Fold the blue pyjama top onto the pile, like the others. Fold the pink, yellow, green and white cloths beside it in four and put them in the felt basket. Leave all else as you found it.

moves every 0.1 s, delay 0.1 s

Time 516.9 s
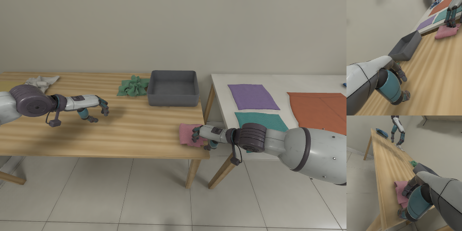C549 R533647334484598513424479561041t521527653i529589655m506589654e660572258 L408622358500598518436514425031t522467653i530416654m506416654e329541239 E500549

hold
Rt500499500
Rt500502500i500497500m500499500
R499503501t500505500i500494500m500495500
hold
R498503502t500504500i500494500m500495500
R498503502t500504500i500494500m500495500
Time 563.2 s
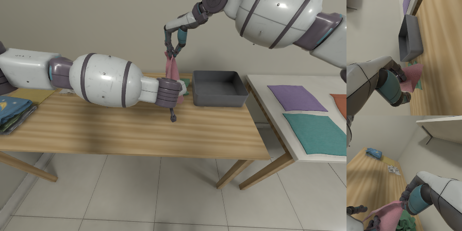C549 R497565402485598509415483549000t518550652i530564655m506559652e617535319 L492607384453564560421500438040t521472653i530412654m506412654e388537322 E500549

hold
Lt500498500i500499500
Lt500495500i500502500m500504500
Lt500494500i500503500
Lm500504500
Lt500496500i500503500m500504500
Lt500496500i500503500m500504500
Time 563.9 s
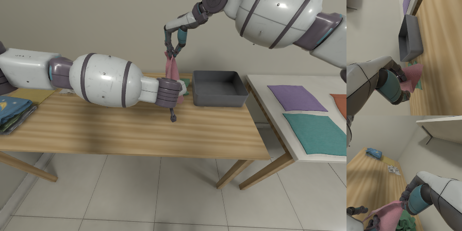C549 R497565402485598509415483549000t518550652i530564655m506559652e617535319 L492607384453564560421500438031t522466653i530415654m506416654e388537322 E500549

Li500503500m500504500
Lt500497500i500503500m500504500
Lt500496500i500503500m500504500
Li500503500m500504500
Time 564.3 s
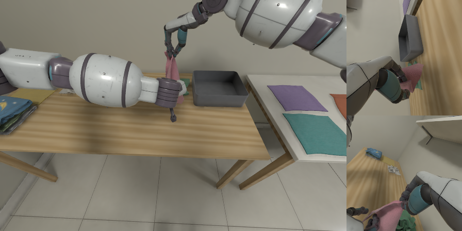C549 R497565402485598509415483549000t518550652i530564655m506559652e617535319 L492607384453564560421500438023t522463653i530419654m506421654e388537322 E500549

Lt500496500i500503500m500504500
Lt499496500i500503500m500504500
Lt499496500i500503500m500504500
Lt500496500i500503500m500505500
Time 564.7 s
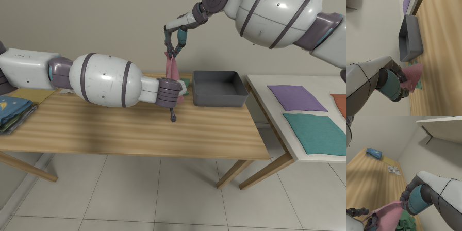C549 R497565402485598509415483549000t518550652i530564655m506559652e617535319 L492607384453564560421500438013t521458653i530422654m506426654e388537322 E500549

Lt500496500i500503500m500505500
Lt500496500i500503500m500505500
Lt500496500i500504500m500505500
Lt500496500m500505500
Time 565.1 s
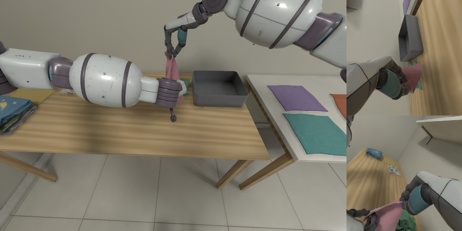C549 R497565402485598509415483549000t518550652i530564655m506559652e617535319 L492607384453564560421500438004t521453653i530426654m506431654e388537322 E500549

Lt500495500i500504500m500505500
Lt500494500i500504500m500506500
Lt500497499i500505500m500506499
Lt500498499i500506500m500503499
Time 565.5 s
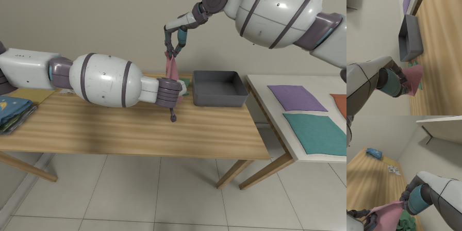C549 R497565402485598509415483549000t518550652i530564655m506559652e617535319 L492607384453564560421500438001t521453655i530428655m505434656e388537322 E500549

Li500507499
Li500508499
Li500508499
Li500508499
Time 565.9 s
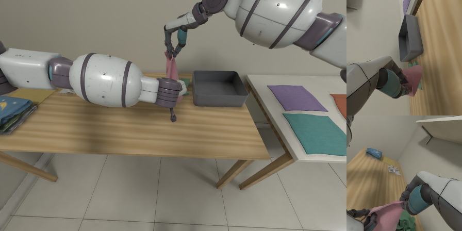C549 R497565402485598509415483549000t518550652i530564655m506559652e617535319 L492607384453564560421500438001t521456655i530433656m505435656e388537322 E500549

Lt501485496i499507497m501506498
Lt502474492i499513494m501509496
Lt504464486i499519491m501513494
L500501501t504465486m501513493
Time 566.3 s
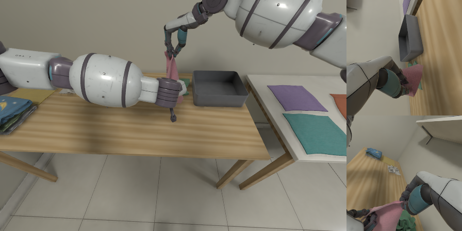C549 R497565402485598509415483549000t518550652i530564655m506559652e617535319 L492607384453564560421500438000t521455655i530433656m505435656e388537322 E500549

hold
Li492518492
L499500500i492514493
Li493515493
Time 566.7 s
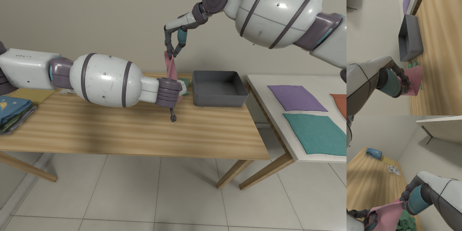C549 R497566402485598509415483549000t518550652i530564655m506559652e617535319 L492607384453564560421500438000t518452654i533437655m504436655e388537322 E500549

L499501500i497518492
hold
hold
L500500501i494516492
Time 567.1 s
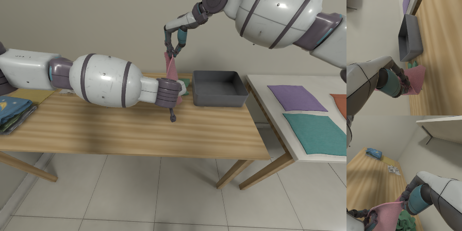C549 R497565402485598509415483549000t518550652i530564655m506559652e617535319 L492607384453564560421500438000t519451654i536438654m504436655e387537322 E500549

Li493515493
L500501501
hold
hold
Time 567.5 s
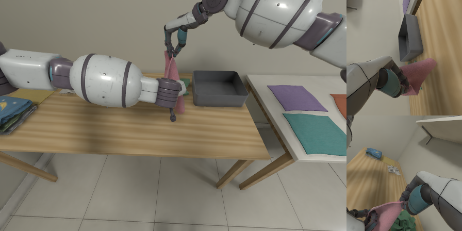C549 R497565402485598509415483549000t518550652i530564655m506559652e617535319 L492608385453564560421500438000t517451653i531436655m504436655e387537322 E500549

L499500500i498518491
hold
hold
hold
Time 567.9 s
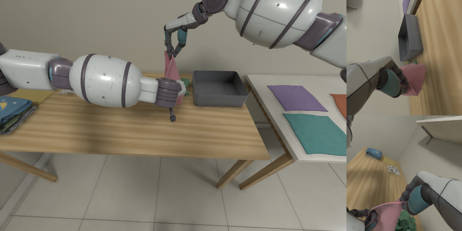C549 R497565402485598509415483549000t518550652i530564655m506559652e617535319 L492608385453564560421500438000t517450653i530436655m504436655e387537321 E500549

hold
hold
hold
hold
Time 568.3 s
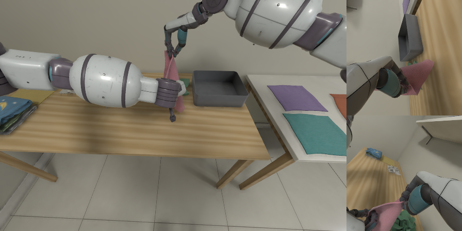C549 R497565402485598509415483549000t518550652i530564655m506559652e617535319 L492608385453564560421500438000t517450653i530435655m504436655e387537321 E500549

hold
hold
hold
hold
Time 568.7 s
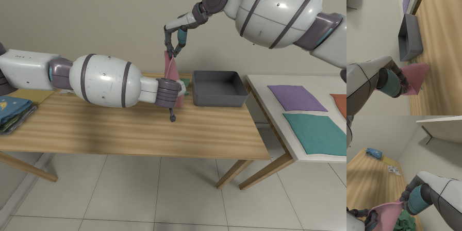C549 R497565402485598509415483549000t518550652i530564655m506559652e617535319 L492608385453564560421500438000t517450653i530435655m504436655e387537321 E500549

hold
hold
hold
hold
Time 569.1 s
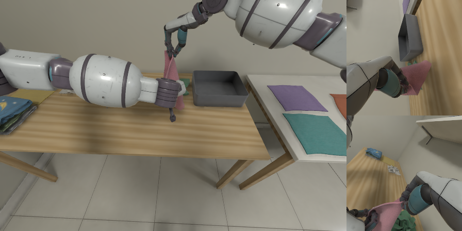C549 R497565402485598509415483549000t518550652i530564655m506559652e617535319 L492608385453564560421500438000t517450653i530435655m504436655e387537321 E500549

hold
hold
hold
hold
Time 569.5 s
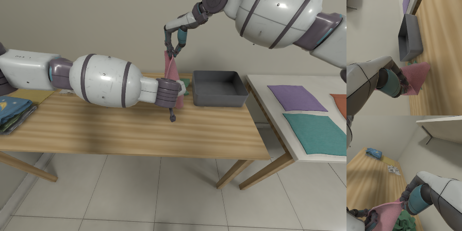C549 R497565402485598509415483549000t518550652i530564655m506559652e617535319 L492608385453564560421500438000t517450653i530435655m504436655e387537321 E500549

hold
hold
hold
hold
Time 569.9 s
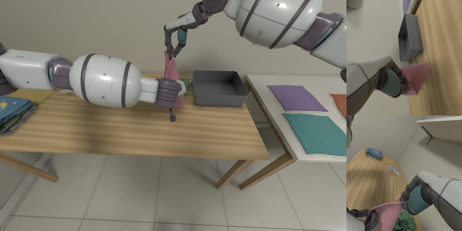C549 R497565402485598509415483549000t518550652i530564655m506559652e617535319 L492608385453564560421500438000t517450653i530435655m504436655e387537321 E500549

hold
hold
hold
hold
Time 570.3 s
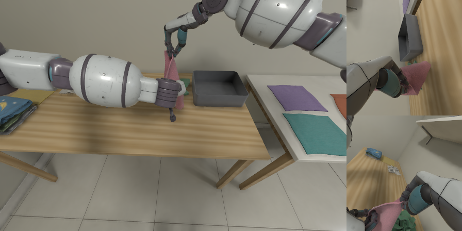C549 R497565402485598509415483549000t518550652i530564655m506559652e617535319 L492608385453564560421500438000t517450653i530435655m504436655e387537321 E500549

hold
hold
hold
hold
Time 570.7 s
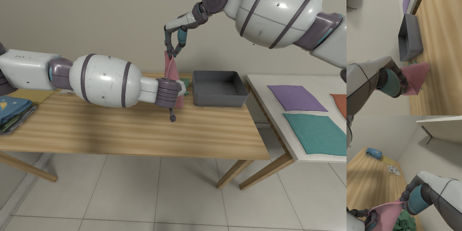C549 R497565402485598509415483549000t518550652i530564655m506559652e617535319 L492608385453564560421500438000t517450653i530435655m504436655e387537321 E500549

hold
hold
hold
hold
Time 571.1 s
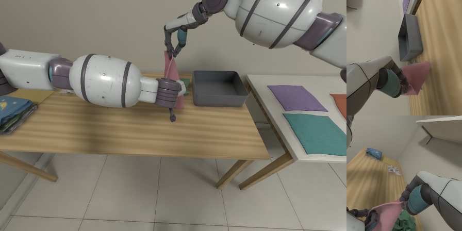C549 R497565402485598509415483549000t518550652i530564655m506559652e617535319 L492608385453564560421500438000t517450653i530435655m504436655e387537321 E500549

hold
hold
hold
hold
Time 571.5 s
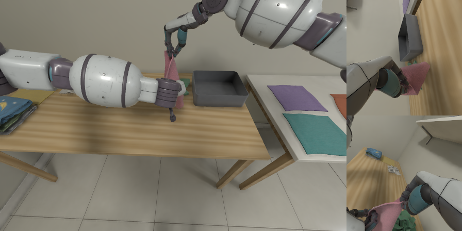C549 R497565402485598509415483549000t518550652i530564655m506559652e617535319 L492608385453564560421500438000t517450653i530435655m504436655e387537321 E500549

hold
hold
hold
hold
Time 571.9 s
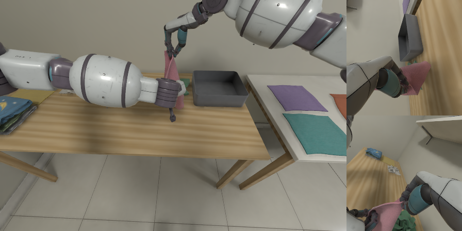C549 R497565402485598509415483549000t518550652i530564655m506559652e617535319 L492608385453564560421500438000t517450653i530435655m504436655e387537321 E500549

hold
hold
hold
hold
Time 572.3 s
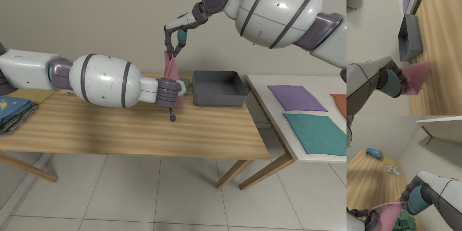C549 R497565402485598509415483549000t518550652i530564655m506559652e617535319 L492608385453564560421500438000t517450653i530435655m504436655e387537321 E500549

hold
hold
hold
hold
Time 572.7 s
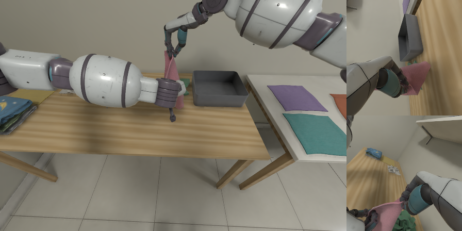C549 R497565402485598509415483549000t518550652i530564655m506559652e617535319 L492608385453564560421500438000t517450653i530435655m504436655e387537321 E500549

hold
hold
hold
hold
